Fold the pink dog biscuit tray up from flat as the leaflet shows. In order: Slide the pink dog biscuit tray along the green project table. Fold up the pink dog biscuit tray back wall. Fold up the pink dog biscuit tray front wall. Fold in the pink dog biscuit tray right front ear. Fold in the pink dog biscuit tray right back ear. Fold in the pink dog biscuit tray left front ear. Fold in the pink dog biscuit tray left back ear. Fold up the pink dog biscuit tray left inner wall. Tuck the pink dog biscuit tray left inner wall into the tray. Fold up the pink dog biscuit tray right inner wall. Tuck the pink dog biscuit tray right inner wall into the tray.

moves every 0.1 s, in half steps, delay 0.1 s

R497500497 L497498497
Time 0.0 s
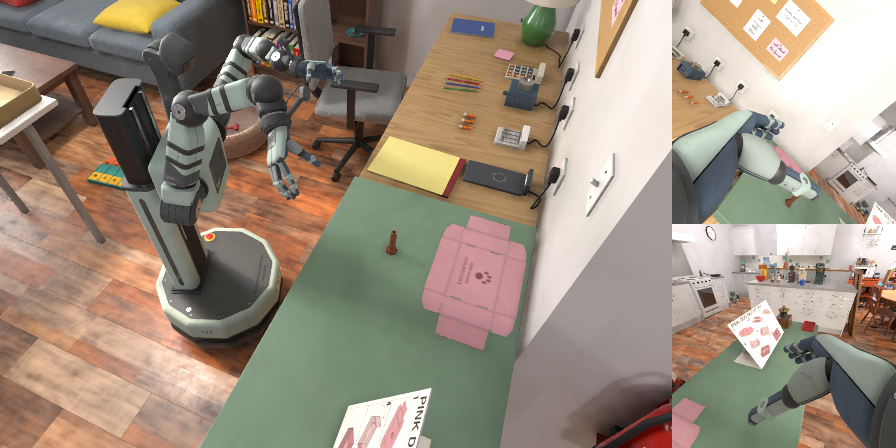C550 R483661418566567468456500410081t513490603i518589604m503590605r489590602e407664485 L491678543528491404404496472081t513510603i518411604m503411605r489410602e416703635

R497496497 L497496497
R499488498e503488500 L497486497e500488500
R499476498e500474500 L497474500e500474500
R496462498e500462500 L497462500e500464500
R496452498e504460499 L496452498e502456499
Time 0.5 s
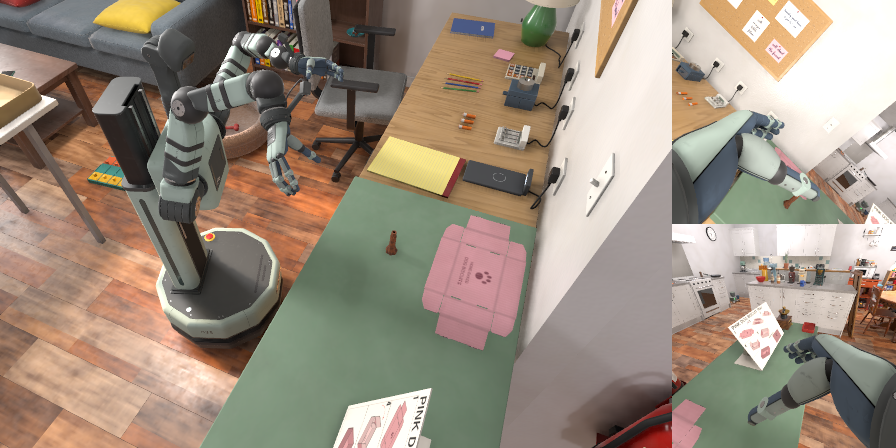C550 R483655418566567468456500410081t513490603i518589604m503590605r489590602e407659485 L491672543528491404404496472081t513510603i518411604m503411605r489410602e416698635

R497444497e511460498 L497442497e502450496
R499450498e509460498 L497448497e502454496
R499456498e504458499 L499456498e502458499
R497460497e500458500 L499460498e503458500
R496458498e500458500 L499458498e502458499
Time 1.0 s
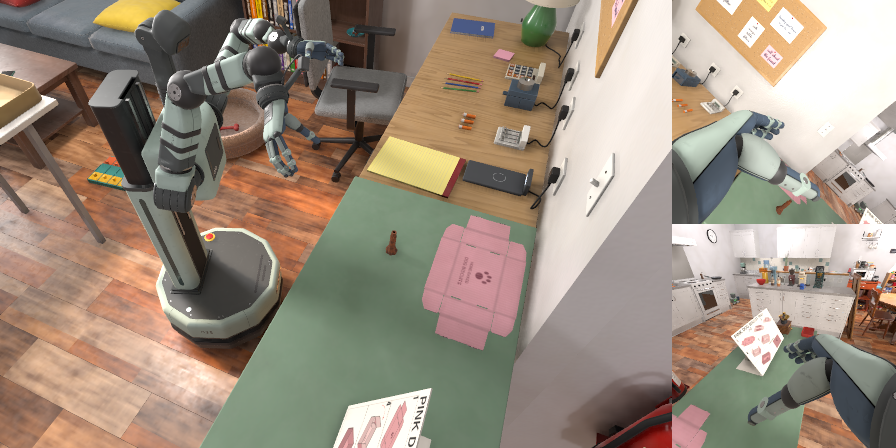C550 R484642418566568468456500410081t513490603i518589604m503590605r489590602e409648485 L491659543528491404404496472081t513510603i518411604m503411605r489410602e416685634

R496458498e502458499 L497456497e502458499
R497458497e502458499 L497456497e502458499
R497458497e502458499 L497458497e500458500
R497458497e502458499 L496460498e500460500
R499458498e503458500 L496456498e500458500
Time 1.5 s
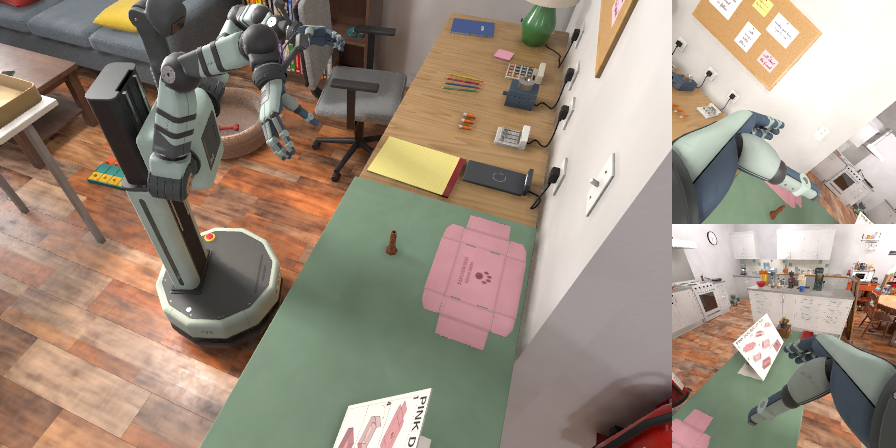C550 R484630418566568468456500410081t513490603i518589604m503590605r489590602e408637485 L491648543528491404404496472081t513510603i518411604m503411605r489410602e416674634

R496458498e503458500 L499456498e502458499
R496458498e502458499 L499456498e502458499
R497460497e500458500 L497460497e503460500
R497466497e497456500 L496464498e501462502
R496476498e496464501 L496476498e501472502
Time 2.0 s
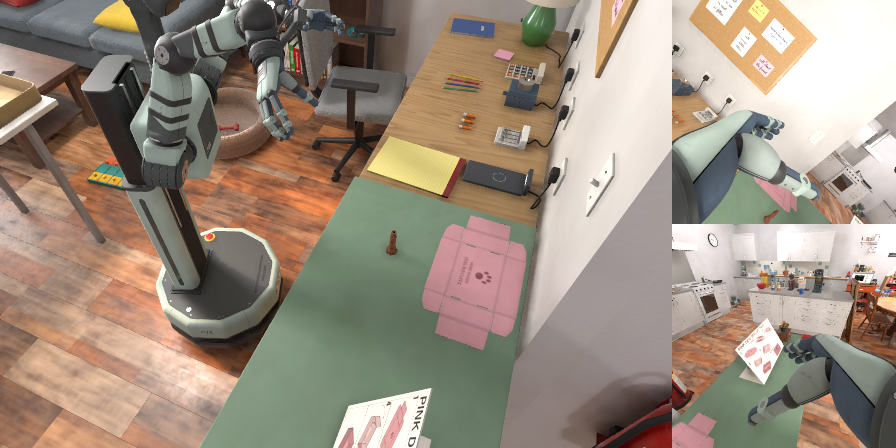C550 R484621418566567468456500410081t513490603i518589604m503590605r489590602e408625485 L491638542528491404404496472081t513510603i518411604m503411605r489410602e416663635

hold
R499498498 L499496498
hold
hold
hold
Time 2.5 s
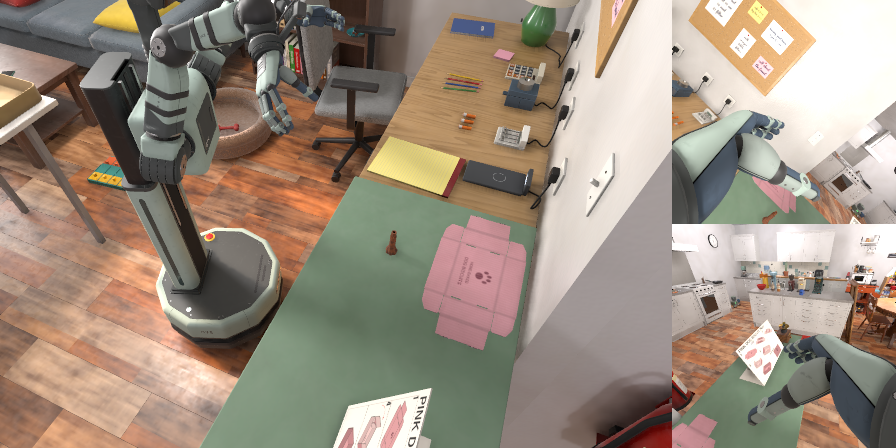C550 R484620418566568468456500410081t513490603i518589604m503590605r489590602e407623485 L491637543528491404404496472081t513510603i518411604m503411605r489410602e416662635

hold
hold
Re507498486
Re510496478
Re510498478
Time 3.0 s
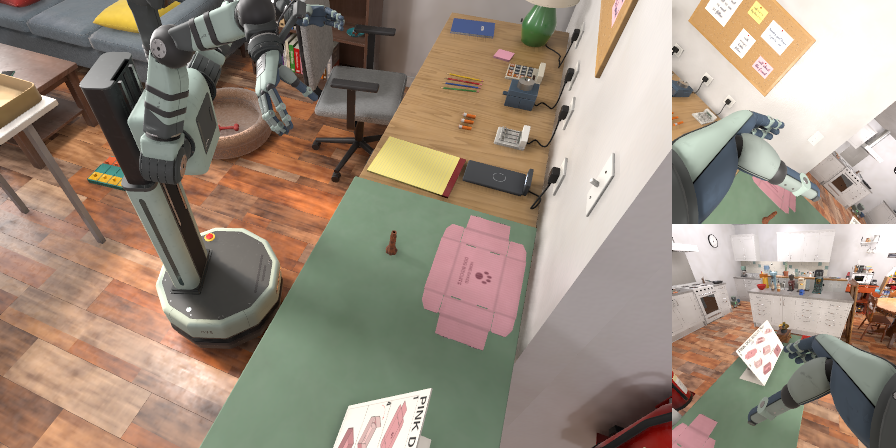C550 R483620418566567468456500410081t513490603i518589604m503590605r489590602e408622483 L491637543528491404404496472081t513510603i518411604m503411605r489410602e416661635

hold
hold
L496498498
hold
hold
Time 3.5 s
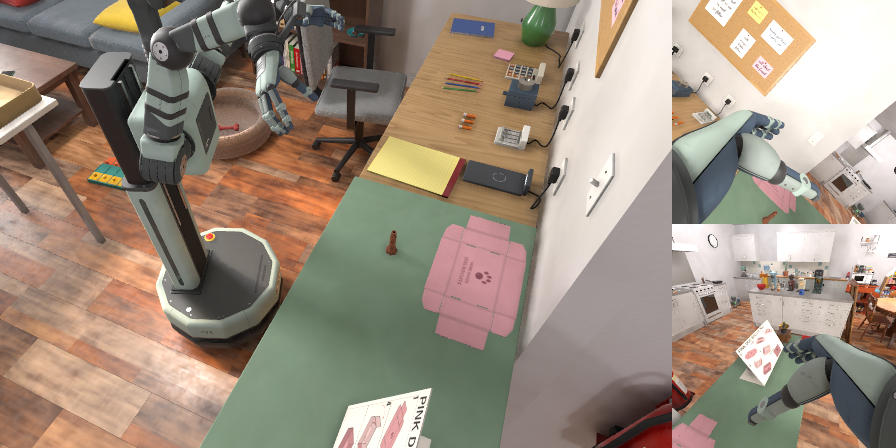C550 R483620418566568468456500410081t513490603i518589604m503590605r489590602e409622481 L491637543528491404404496472081t513510603i518411604m503411605r489410602e416661635

hold
B503500496
B508500486
B514500475
B521499464
B527499453
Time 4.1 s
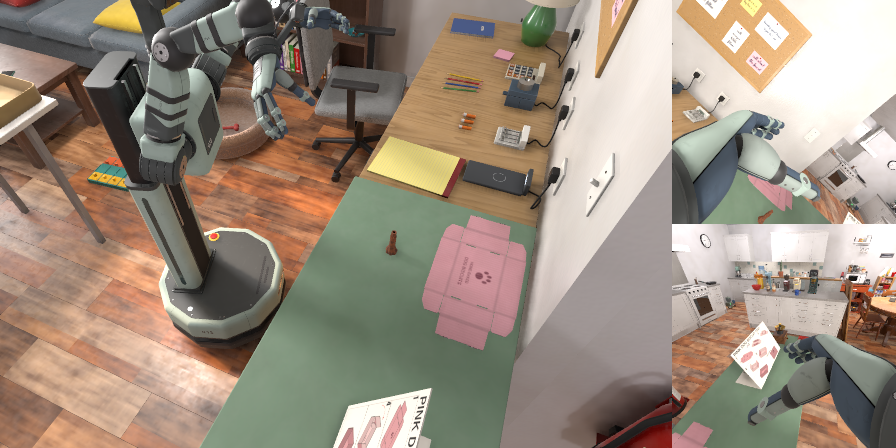C550 R482619411564567463450500413081t513490603i518589604m503590605r489590602e412622479 L498637535522491403402496479081t513510603i518411604m503411605r489410602e429661631

B533499443
B537498436
B541497430
B543497425
B545497422
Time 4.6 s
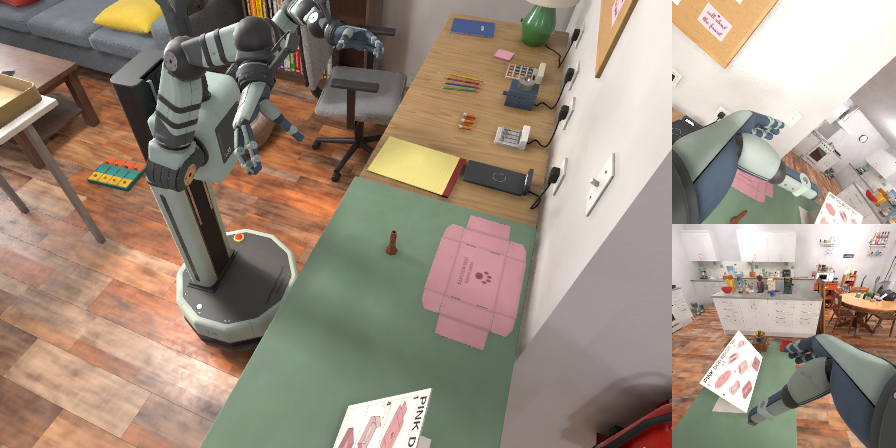C550 R473620384553568449431500428081t513490603i518589604m503590605r489590602e421622467 L518637500497491400400496503081t513510603i518411604m503411605r489410602e475661611

B546497420
B545497421
B544497423
B541497429
B539497433
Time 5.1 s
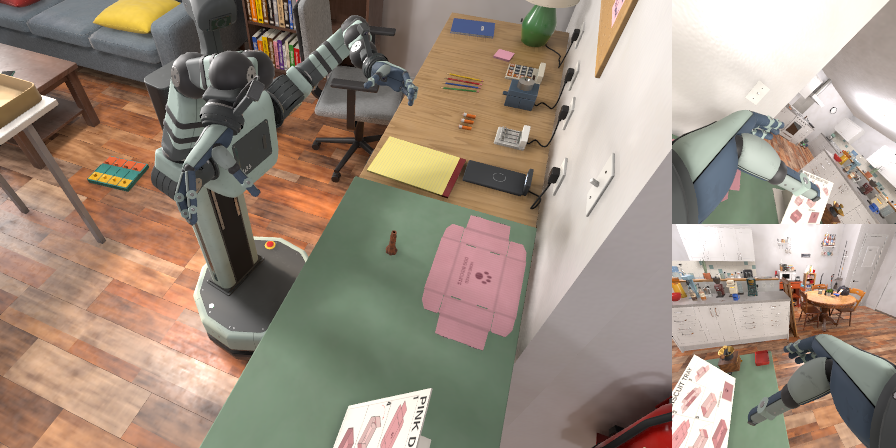C550 R453620356536568436413500451081t513490603i518589604m503590605r489590602e427622451 L530637455469491405405496531081t513510603i518411604m503411605r489410602e520661573

B535498439
B530499448
B524499459
B518499468
B511500480
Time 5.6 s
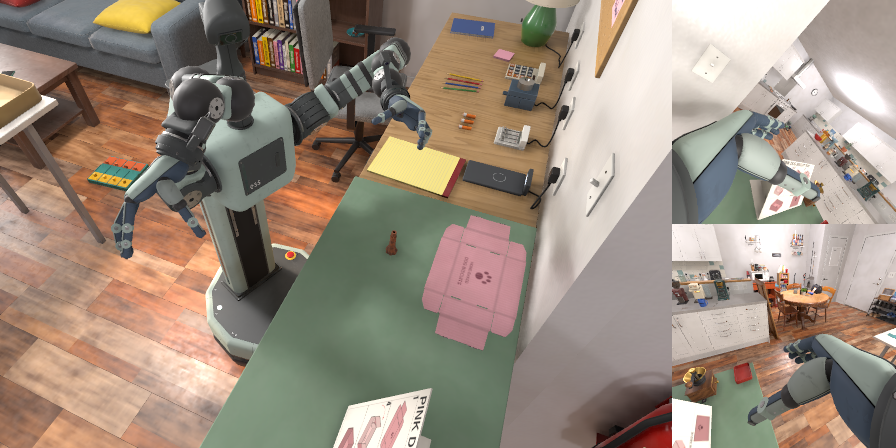C550 R438620342524568430405500467081t513490603i518589604m503590605r489590602e428622440 L531637425452491413412496548081t513510603i518411604m503411605r489410602e542661544

B505500491
hold
hold
hold
hold
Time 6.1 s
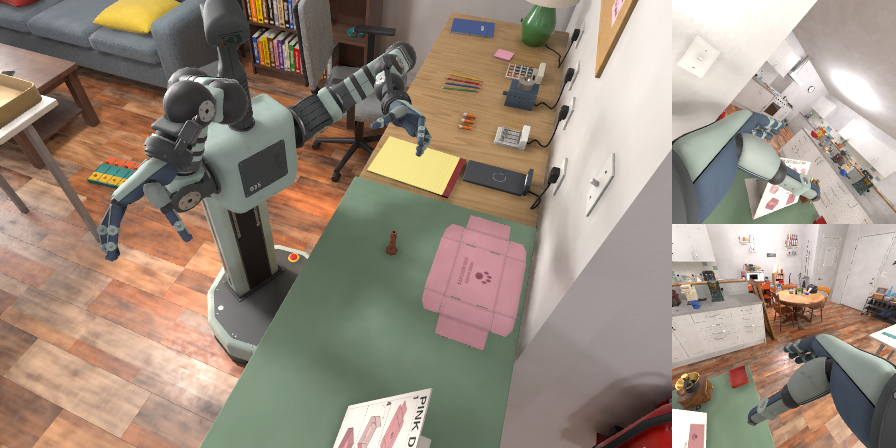C550 R435619342523567430405500469081t513490603i518589604m503590605r489590602e429622439 L530636423451491413413496549081t513510603i518411604m503411605r489410602e544661541

hold
Li499500500m500504500r500501500
Li498500500m500524497r500515501
Li496500500m501545480r500540492
Li496500500m501545466r502553468
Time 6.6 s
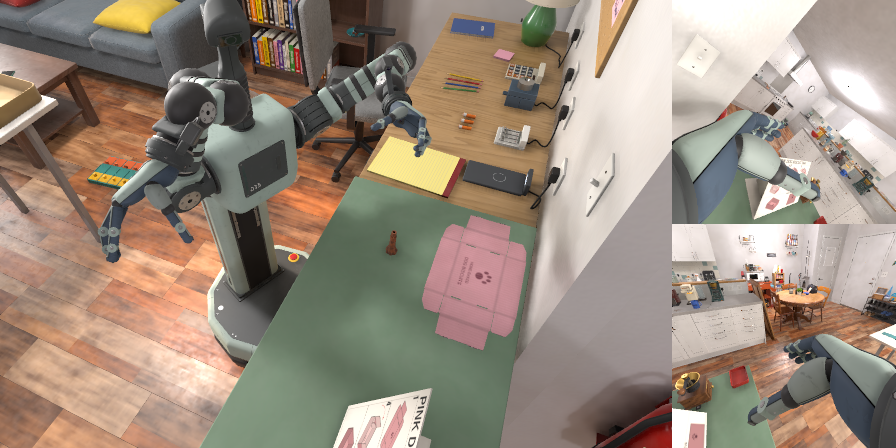C550 R436620342523568430405500469081t513490603i518589604m503590605r489590602e429622439 L530637423451491413413496549074t513510603i516411604m504435601r489427603e544661541

Lm501528462r502539454
Lr502517463
hold
L496498501m501501496r500500495
L498502501
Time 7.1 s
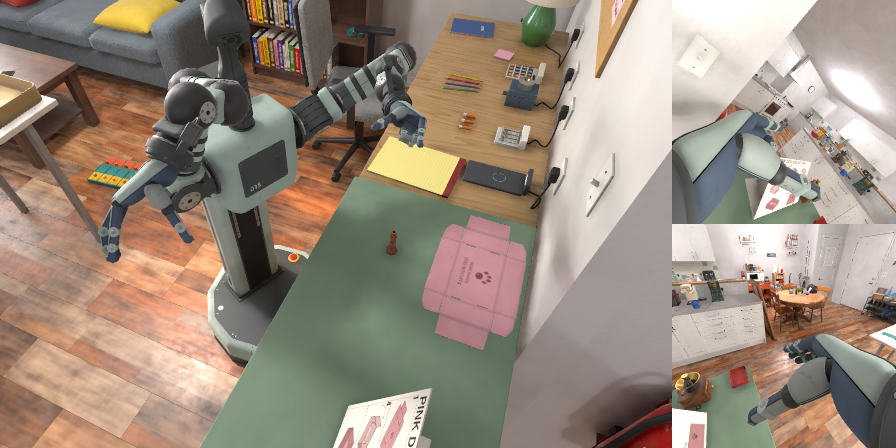C550 R436620342523568430405500469081t513490603i518589604m503590605r489590602e429622439 L530637423451491413413496549060t513511603i513412604m505463563r491467557e544661541

L519530507502506490500m500500499
L543566513507512481500
L555582518509516477500
L555580518506516476500
L554580517508516475500
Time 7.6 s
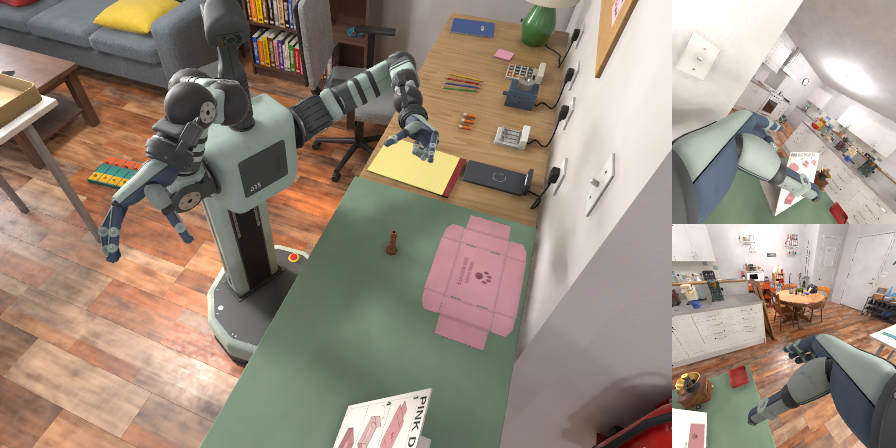C550 R436620342523568430405500469081t513490603i518589604m503590605r489590602e429622439 L541653426442504419419506558060t513511603i513412604m505463562r491466556e546674547

L550580515509516474500
L550582515508518472500
L551582514508518472500
L554582514509518471500
L553582515509518471500
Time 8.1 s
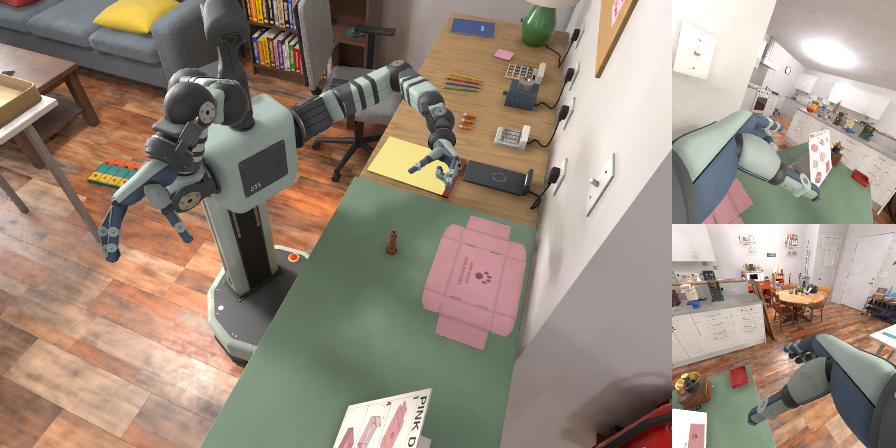C550 R436620342523568430405500469081t513490603i518589604m503590605r489590602e429622439 L555676431433526430433520571060t513511603i513412604m505463562r491466556e546681548

L550580515511520472500
L549574514511520472500
L546572510509518471500
L545572512509518471500
L543568513511518470500
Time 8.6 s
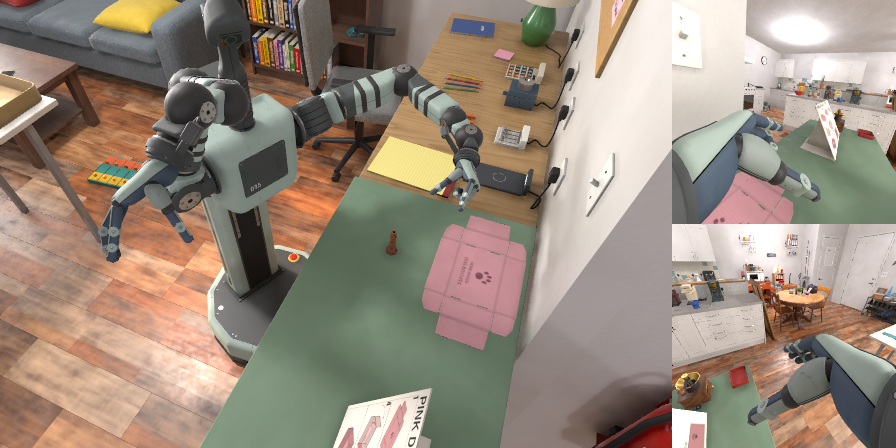C550 R436620342523568430405500469081t513490603i518589604m503590605r489590602e429622439 L569698435432550446454528584060t513511603i513412604m505463562r491466556e549680541

L542564512509520468500
L538562510509520468500
L538562510511520470500
L533556508509518471500
L532554509509518471500
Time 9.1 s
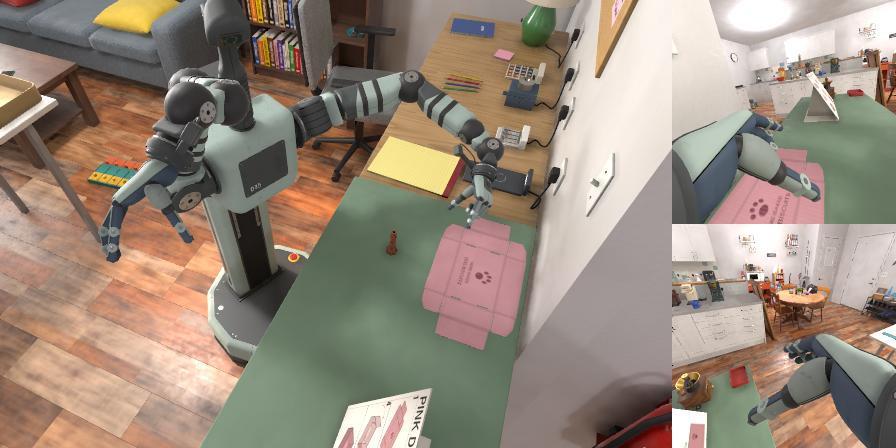C550 R436620341523568430405500469081t513490603i518589604m503590605r489590602e429622439 L581716439441572463478530593060t513511603i513412604m505463562r491466556e553677529

L529550509509518471500
L528548508511518470500
L526544506511518470500
L525544508511518470500
L522540507511520470500
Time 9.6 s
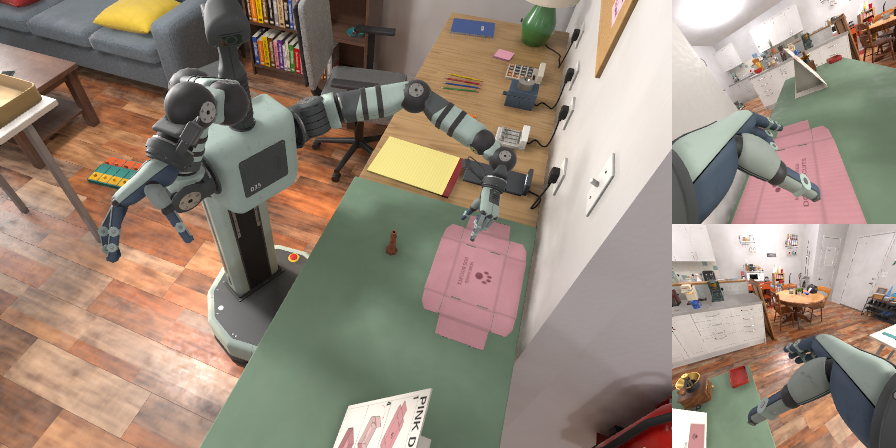C550 R436620341523568430405500469081t513490603i518589604m503590605r489590602e429622439 L589730441458589480503523597060t513511603i513412604m505463562r491466556e554677517

L519538507511520470500
L517532504509520471500
L514530504509518471500
L512526505509518471500
L512524505508518469500
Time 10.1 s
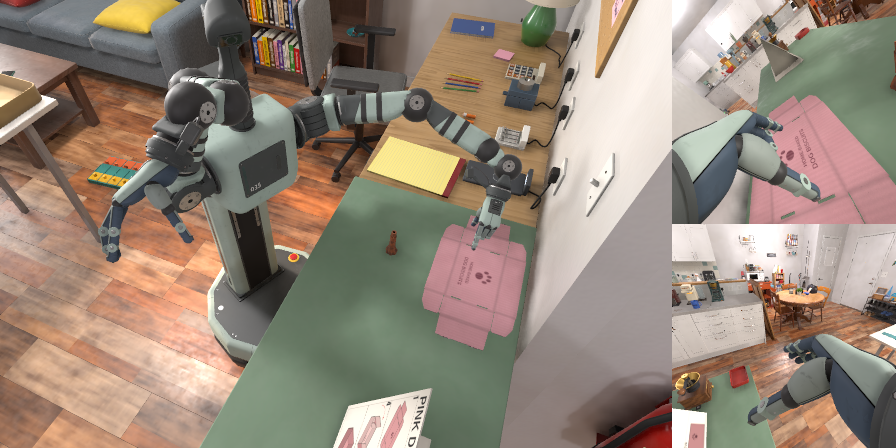C550 R436620342523568430405500469081t513490603i518589604m503590605r489590602e429622439 L596740443481598494525511596060t513511603i513412604m505463562r491466556e554677507

L510522505511518470500
L505520503509518471500
L504512502507512481500
hold
hold
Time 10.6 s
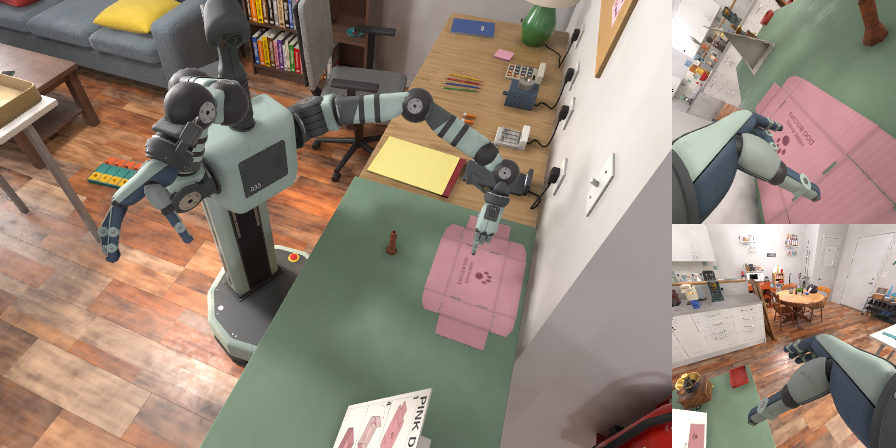C550 R436620341523568430405500469081t513490603i518589604m503590605r489590602e429622439 L599744444500600502538498593060t513511603i513412604m505463562r491466556e552674503

hold
hold
hold
L493496501
L492494499
hold
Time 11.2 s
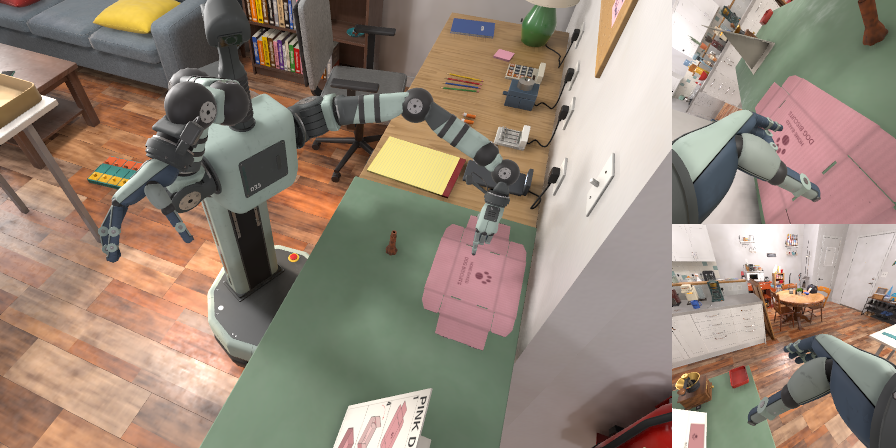C550 R436620342523568430405500469081t513490603i518589604m503590605r489590602e429622439 L598744444500600502538498593060t513511603i513412604m505463562r491466556e552673503

hold
hold
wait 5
L501522504499502498500
L504546507
L504556507500502500500
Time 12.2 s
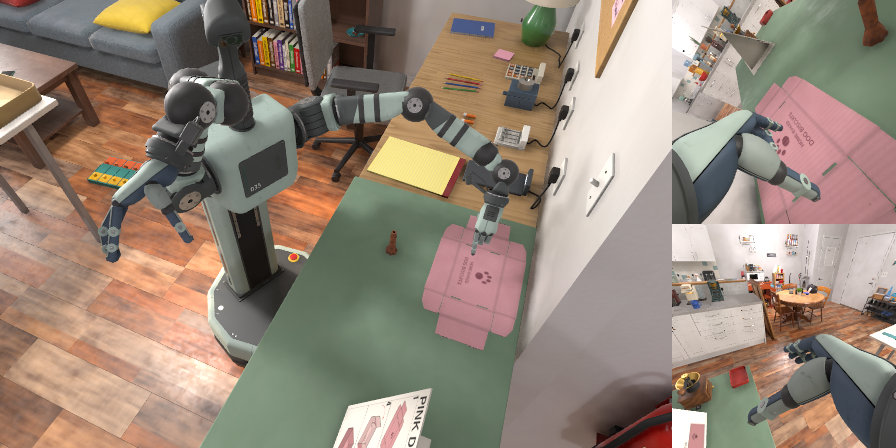C550 R435620342523568430405500469081t513490603i518589604m503590605r489590602e429622439 L598747445501600502538498592060t513511603i513412604m505463562r491466556e553676503

L502552506500502500500
L500540503
L498528501
L497516500
L496510501
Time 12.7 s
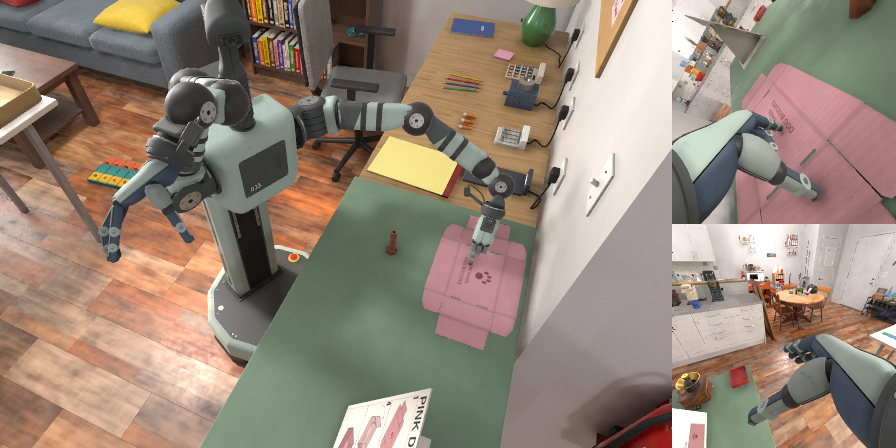C550 R436620342523568430405500469081t513490603i518589604m503590605r489590602e429622439 L600758445501600501539499592060t513511603i513412604m505463562r491466556e554684501

hold
hold
L497512500i500498499
L493514498501502502500
L478514487501510502500
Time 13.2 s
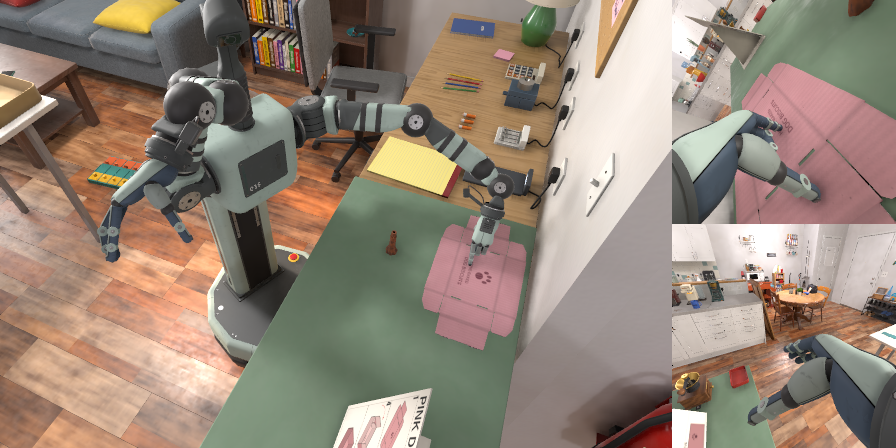C550 R435620342523567430405500469081t513490603i518589604m503590605r489590602e429622439 L600759445501600500540499592061t513512603i513412604m505463562r491466556e554685501

L462514472503520500500t500498501
L446514459503528500500i502496499
L440514454503530500500t500495502i503495499
L436514450503534500500i504495499
L434514448503534500500t500494502i505496499
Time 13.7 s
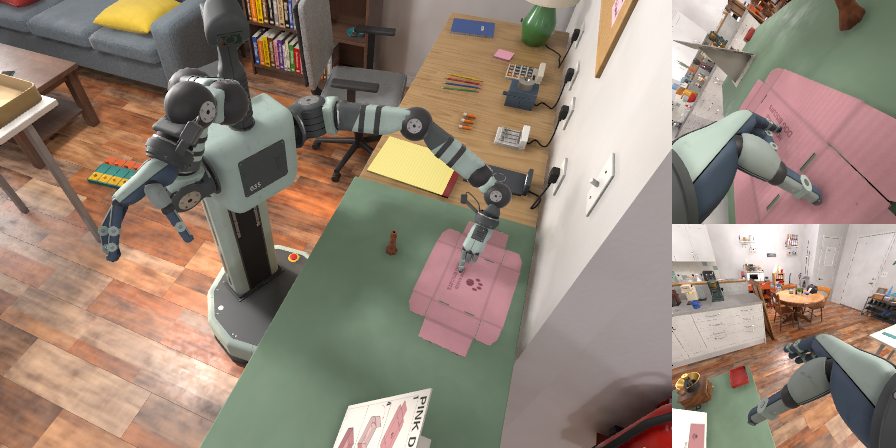C550 R436620342523567430405500469081t513490603i518589604m503590605r489590602e429622439 L590759436501600499557500582064t513514602i510411604m505463562r491466556e552685494

L436512450503532500500
L437512454504530502500t499493502
L435514455503528500500t499493502i504499500
L432514455503526500500t499492502
L432512458503524500500
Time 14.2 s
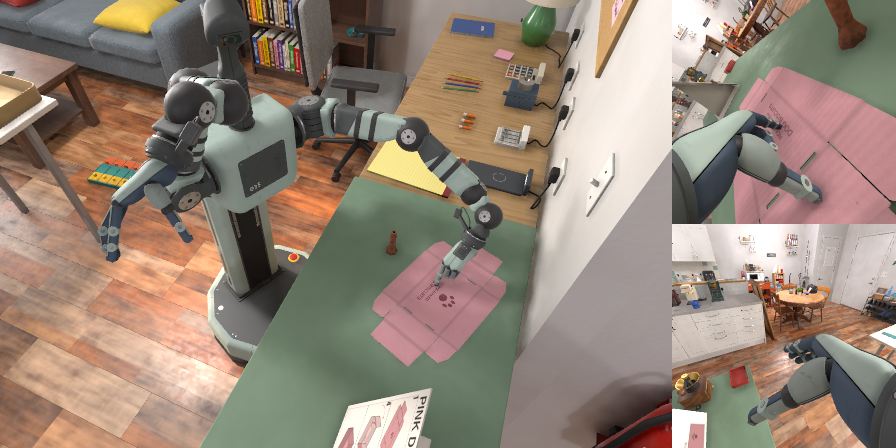C550 R436620342523567430405500469081t513490603i518589604m503590605r489590602e429622439 L575759423501600499577499564064t514513603i513409603m505463562r491466556e548684483

L431514459503522500500t498492503i502501501
L429514461501518502500
L427514465501514502500i501502501
L427514468503510500500t498491503
L427514470503506500500t499491503i500501501
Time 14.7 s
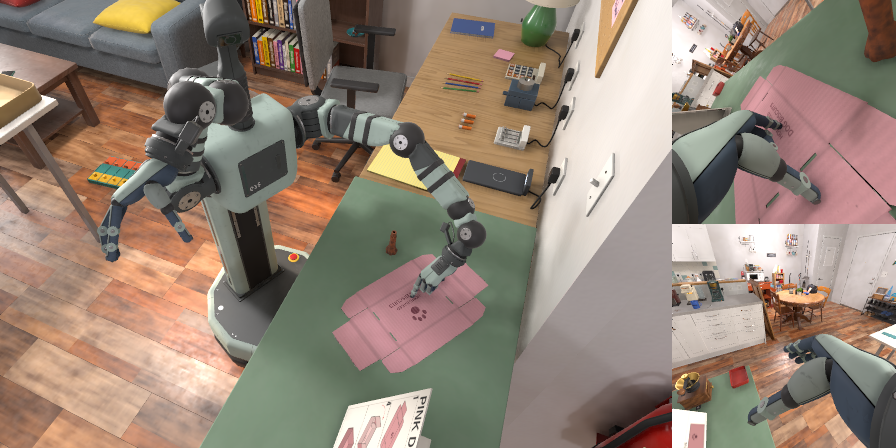C550 R436620342523567430405500469081t513490603i518589604m503590605r489590602e429622439 L559759412501600499586500551063t512512602i514410603m505463562r491466556e543681475

L424514473e482480482
L424514476t501490503i500502501e483480483
L422514480502498499500e483480480
L425514483503496500500t502490503i500503501e483484483
L437514488503494500500t503490503
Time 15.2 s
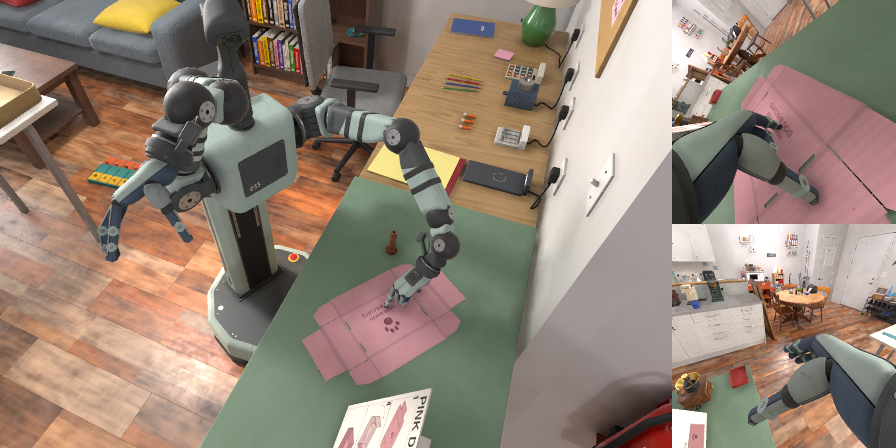C550 R435620342523567430405500469081t513490603i518589604m503590605r489590602e429622439 L540759405501600499586500551063t510512603i513409603m505463562r491466556e539673471

L451514492
L472514498503498500500t504490503i501503501
hold
Lt505490503
hold
